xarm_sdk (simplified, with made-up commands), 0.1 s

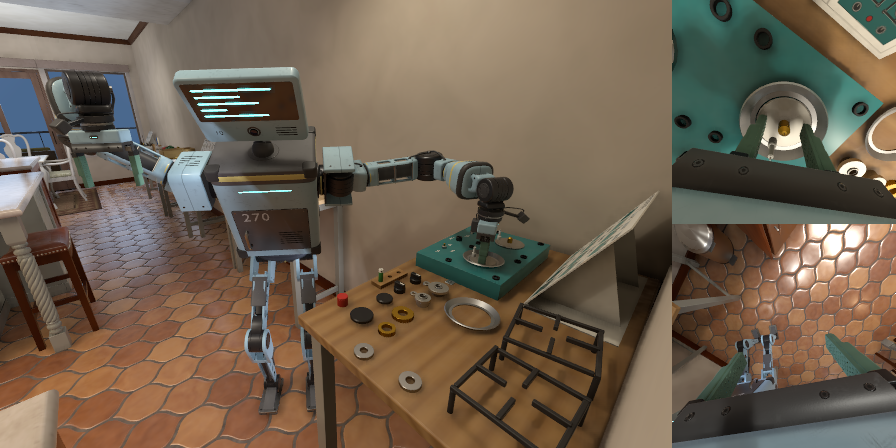R 374 -324 1196, 0 0 -100, 0 -100 0, 110. L 334 668 919, 0 0 -100, 83 -56 0, 47. Base. Camera 1129 181 1343, -94 5 -35, 6 100 -2
right.set_servo_cartesian([374.5, -324.5, 1195.8, -180.0, 0.0, 0.0])
right.set_gripper_position(850)
left.set_servo_cartesian([334.2, 668.1, 918.8, 179.8, 0.1, 55.7])
left.set_gripper_position(365)
base.move(0.0, 0.0, 0.0)

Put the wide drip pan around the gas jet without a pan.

left.set_servo_cartesian([335.8, 667.1, 936.6, 179.8, 0.1, 55.8])
base.move(0.2, 0.1, 0.0)
